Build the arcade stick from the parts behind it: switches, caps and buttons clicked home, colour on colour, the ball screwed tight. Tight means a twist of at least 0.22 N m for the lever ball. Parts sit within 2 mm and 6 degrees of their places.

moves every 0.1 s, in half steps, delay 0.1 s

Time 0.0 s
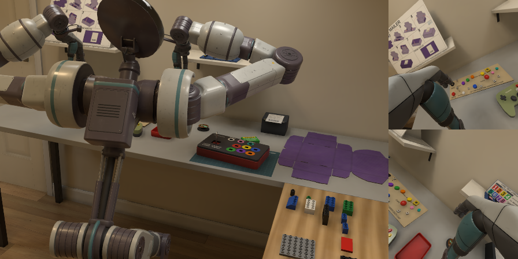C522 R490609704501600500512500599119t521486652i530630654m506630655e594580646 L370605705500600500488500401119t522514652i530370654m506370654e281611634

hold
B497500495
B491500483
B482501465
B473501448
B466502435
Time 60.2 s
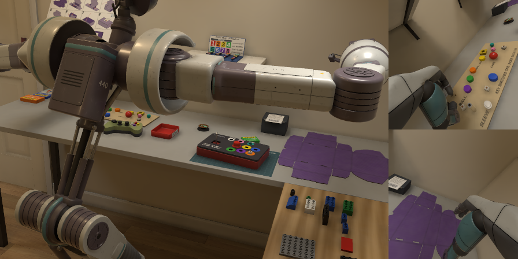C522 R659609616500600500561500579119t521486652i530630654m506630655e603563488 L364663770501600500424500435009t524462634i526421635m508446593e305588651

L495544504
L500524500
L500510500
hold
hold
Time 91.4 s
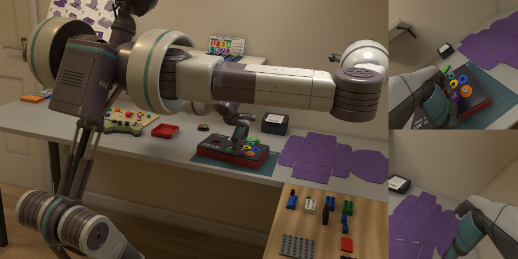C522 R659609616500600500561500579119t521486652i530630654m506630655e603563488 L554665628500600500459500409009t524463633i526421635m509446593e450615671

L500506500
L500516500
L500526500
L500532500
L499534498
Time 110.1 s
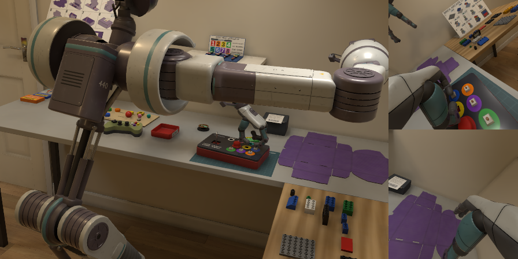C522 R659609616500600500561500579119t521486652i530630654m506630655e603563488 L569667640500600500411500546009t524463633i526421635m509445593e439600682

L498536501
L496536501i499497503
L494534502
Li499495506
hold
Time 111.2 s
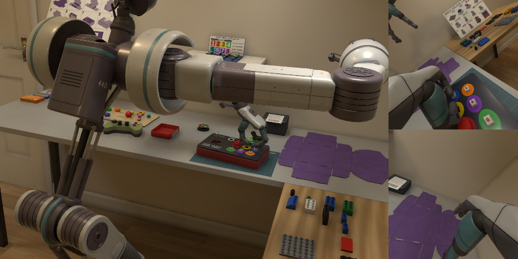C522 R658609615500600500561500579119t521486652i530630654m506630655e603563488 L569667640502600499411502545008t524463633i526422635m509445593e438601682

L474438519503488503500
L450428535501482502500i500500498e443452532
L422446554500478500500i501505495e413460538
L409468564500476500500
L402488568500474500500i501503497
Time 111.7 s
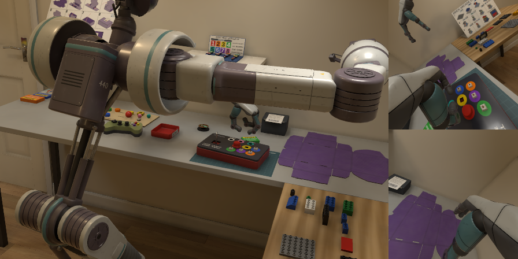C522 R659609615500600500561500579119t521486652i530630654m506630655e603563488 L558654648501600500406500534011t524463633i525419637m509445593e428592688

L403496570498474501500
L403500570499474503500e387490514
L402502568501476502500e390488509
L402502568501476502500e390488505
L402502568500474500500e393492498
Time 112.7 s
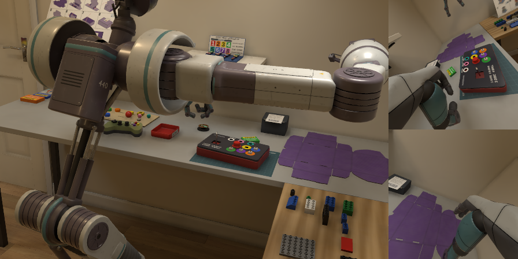C522 R659609616500600500561500579119t521486652i530630654m506630655e603563488 L509653683500600500400500490009t524463633i526421635m509445593e372589691

L402500568500474500500e404482474
L402500568500474500500e409486470
L403498570501474502500e415484468
L402502568501476502500e418486465
L402502568500476500500e422484464
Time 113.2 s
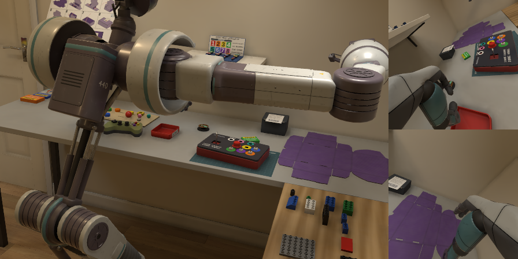C522 R659609616500600500561500579119t521486652i530630654m506630655e603563488 L485653700500600500405500468009t524463633i526421635m509445593e349585684

L402502568500474500500
L402502568500474500500
L402498568501474502500
L400500569501474502500e440480462
L403504570500474500500e447480464
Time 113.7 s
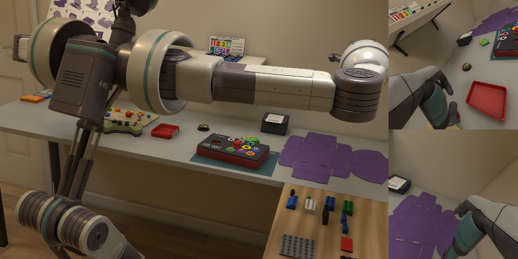C522 R659609616500600500561500579119t521486652i530630654m506630655e603564488 L463653715500600500413500450009t524463633i526421635m509445593e330582675

L404510568500476500500
L409528564500476500500
L419550557501476502500
L440570542501478502500
L464574526502482499500
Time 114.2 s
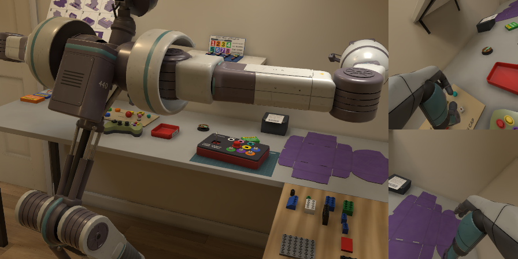C522 R659609616500600500561500579119t521486652i530630654m506630655e603563488 L438660733500600500427500431009t524463633i526421635m509445593e319580667

L485564511502488499500
L497544503
L501524502501496502500e508502506
hold
hold
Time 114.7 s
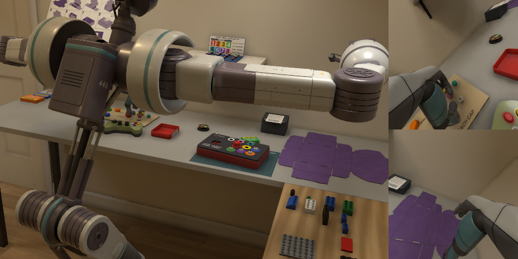C522 R659609616500600500561500579119t521486652i530630654m506630655e603563488 L435672735500600500433500426009t524463633i526421635m509445593e319584667

hold
hold
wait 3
L506510494
L513520488
L517530486
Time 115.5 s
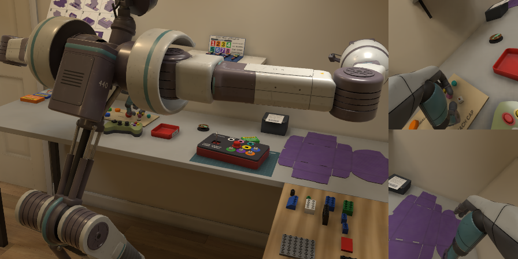C522 R659609616500600500561500579119t521486652i530630654m506630655e603563488 L435673735500600500433500426009t524463633i526421635m509445593e320583667

L513530489
L508526493
L503518497
L500510500
hold
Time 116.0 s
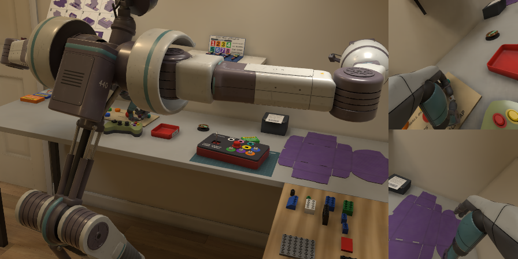C522 R659609616500600500561500579119t521486652i530630654m506630655e603563488 L438679733500600500433500426009t524463633i526421635m509445593e322587668

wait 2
Lt500499500i500503500
Lt500497500i501505500
hold
Lt500496500i501505500
Li500505500
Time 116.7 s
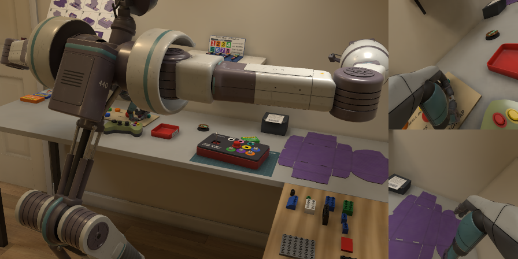C522 R659609616500600500561500579119t521486652i530630654m506630655e603563488 L438679733500600500433500426005t524460634i527425635m509445593e322587668

Lt500501500i499500500
Lt500498498i500502498m500500499
Lt501494496i501506496m500501496
Lt501491496i502508496
Lm500500496
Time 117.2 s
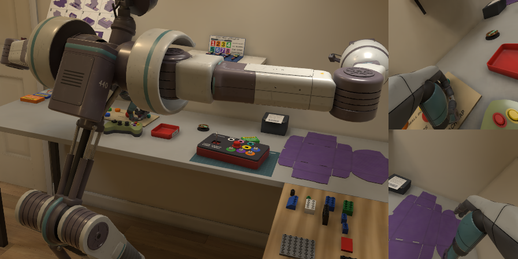C522 R659609616500600500561500579119t521486652i530630654m506630655e603563488 L438679733500600500433500426002t524459632i527428634m509446590e322587668

L500494500t501491497i502508497m500500496
L500486500m500500496
L500472500i501509497m500500496
L502454499500498500500m500500496
L508434493
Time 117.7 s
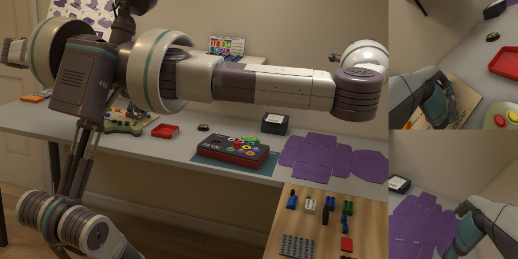C522 R659609616500600500561500579119t521486652i530630654m506630655e603563488 L438675733500600500433500426001t524458633i528428635m509446584e321586668

L517416486500496500500t501491496i501509495m500500496
L536410474500496500500e502474508
L557418461500496500500
L576442447500496500500m500498499
L587468437498494501500
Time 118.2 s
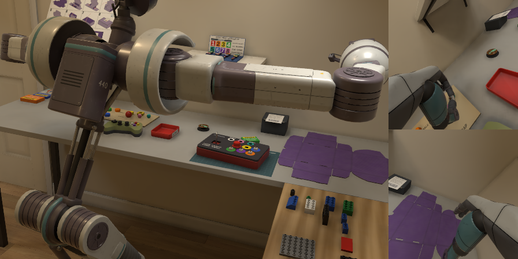C522 R659609616500600500561500579119t521486652i530630654m506630655e603563488 L446656727500600500436501424001t524458633i527428635m509446579e321581669

L594488433498494501500e561518542
L598498432501496502500e571520545
L598500432501496502500e577524545
L596500432500496500500e585526543
L596500432500494500500
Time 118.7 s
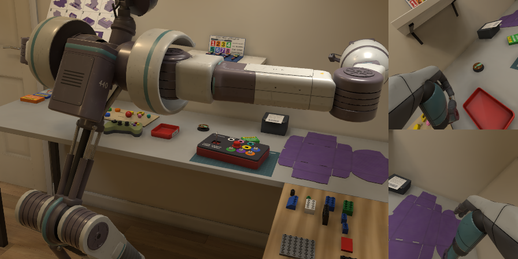C522 R659609616500600500561500579119t521486652i530630654m506630655e603563488 L469653710500600500439500421002t524458633i527428635m509444579e337585678

L596498432
L597500430500496500500e601530535
L596502432500496500500e606526532
L598500432500494500500e614524529
L596500432500494500500e616528522
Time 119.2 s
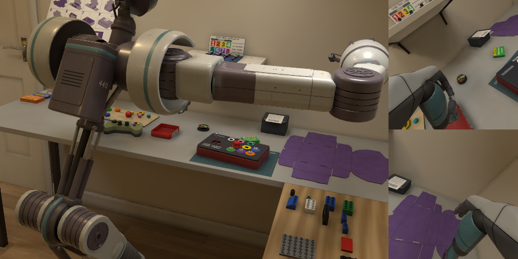C522 R659609616500600500561500579119t521486652i530630654m506630655e603563488 L491653695500600500442500418002t524458633i527428635m509444579e360592687

L596500432e621526517
L596500432501496502500e621524512
L596500430501494502500e626520507
L596500430502494499500e625520498
L596500430502496499500e623518493
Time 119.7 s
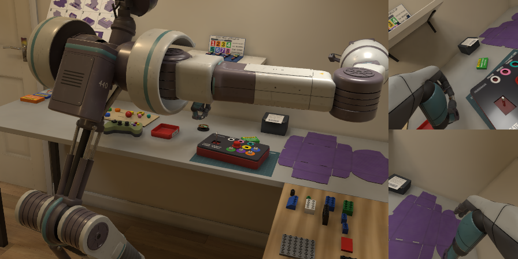C522 R659609616500600500561500579119t521486652i530630654m506630655e603563488 L517653676499600500447500415002t524458633i527428635m509444579e391599691

L596500432500496500500e624518486
L596500432500496500500e624516480
L596500432502494499500e622514474
L596502430502494499500e620512469
L596502430500494500500e618510461
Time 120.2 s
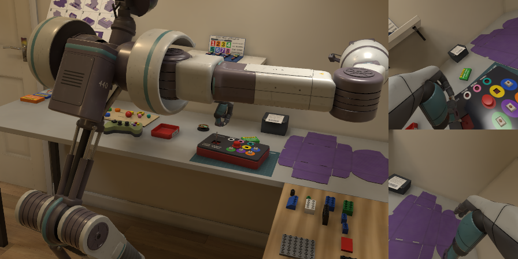C522 R659609616500600500561500579119t521486652i530630654m506630655e603563488 L538653660500600500450500413002t524458633i527428635m509444579e421603687

L592514433e608514456
L586532440499496498500e596522453
L569552451501496497500e572530456
L545560469501496497500e546532465
L522554485e520526477
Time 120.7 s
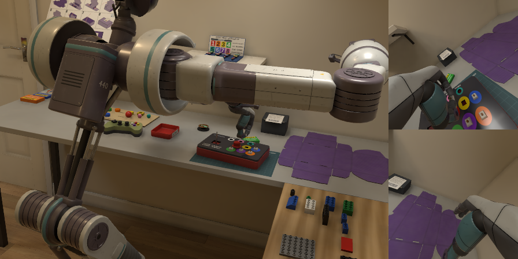C522 R659609616500600500561500579119t521486652i530630654m506630655e603563488 L561660644499600500454500411002t524458633i527428635m509444579e447607676

L507542496
L502522499
hold
L498504501500500500500
L500500500t502491497
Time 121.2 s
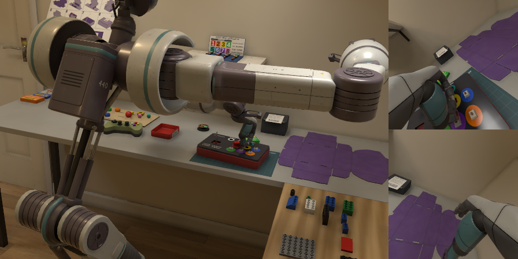C522 R659609616500600500561500579119t521486652i530630654m506630655e603563488 L563667642500600500455500411002t524458633i527428635m509444579e449612673

hold
hold
hold
hold
L500506500500492500500
L501510502500488500500
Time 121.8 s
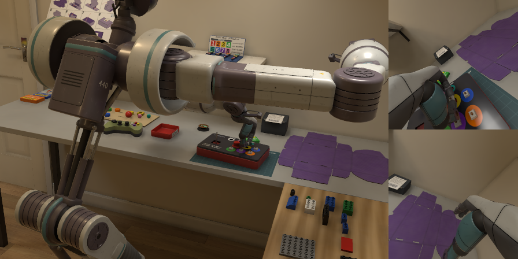C522 R659609616500600500561500579119t521486652i530630654m506630655e603563488 L563668642500600500455500411002t524458633i527428635m509444579e449612673

L502512499500490500500
L501508502
L500508500
L498508501
hold
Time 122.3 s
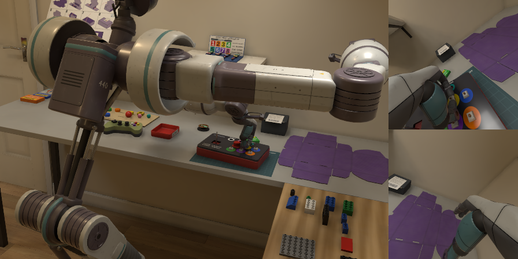C522 R659609616500600500561500579119t521486652i530630654m506630655e603563488 L563669643500600500460500408002t525458633i527428635m509444579e451613671

hold
hold
L498506501502500499500
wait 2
L498502501
L498496501
L497496499502504499500
L497496499502508499500
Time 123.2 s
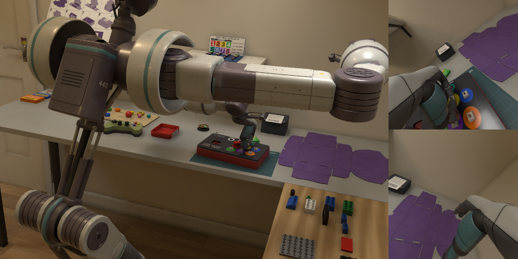C522 R659609616500600500561500579119t521486652i530630654m506630655e603563488 L563669643500600499461499408002t525458633i527428635m509444579e451614671

L499502498
L500506500
L500506500
L499506503
L498506501
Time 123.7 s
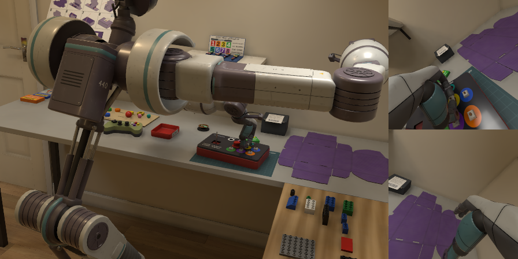C522 R659609616500600500561500579119t521486652i530630654m506630655e603563488 L563669642500600500457500410002t524458633i527428635m509444579e450613671

L497506499e499496503
L499506498
L501506497
L502506499
L501506502
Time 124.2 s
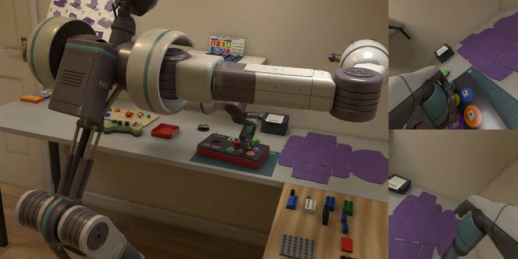C522 R659609616500600500561500579119t521486652i530630654m506630655e603563488 L563669642500600500457500409001t524458633i527428635m509444579e450612672

hold
L498504501
L497504499
L497506499
hold
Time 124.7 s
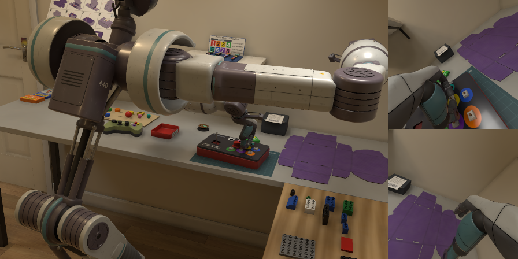C522 R659609616500600500561500579119t521486652i530630654m506630655e603563488 L563669642500600500457500409001t525458633i527428635m509444579e450613672

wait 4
L497500499
L497496499
L497496499502502499500
L499498498
L499502498500502500500
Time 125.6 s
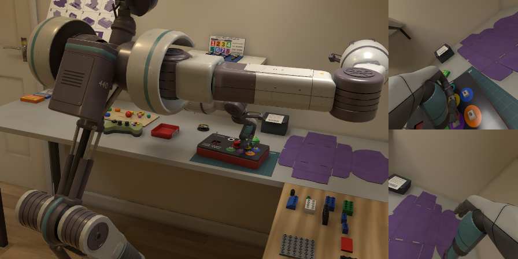C522 R659609616500600500561500579119t521486652i530630654m506630655e603563488 L563669642500600500457500409002t525458633i527428635m509444579e450612672

L499506498
L498506501
hold
hold
L497504497
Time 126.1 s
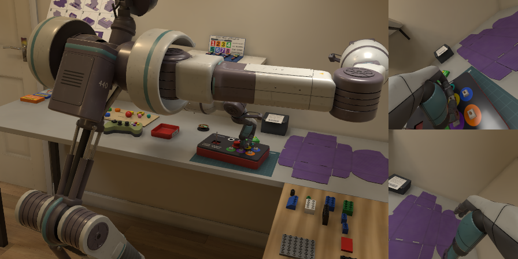C522 R659609616500600500561500579119t521486652i530630654m506630655e603563488 L563669642500600500456500410001t525458633i527428635m509444579e450613672

L501504496
L503504497
L503504501
L501504504
L499504503
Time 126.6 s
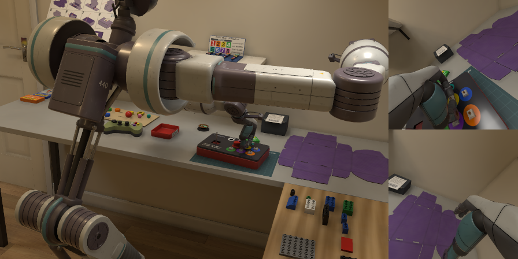C522 R659609616500600500561500579119t521486652i530630654m506630655e603563488 L563669642499600500456499410001t524458633i527428635m509444579e450613672

L498504501
hold
L497506499
hold
hold
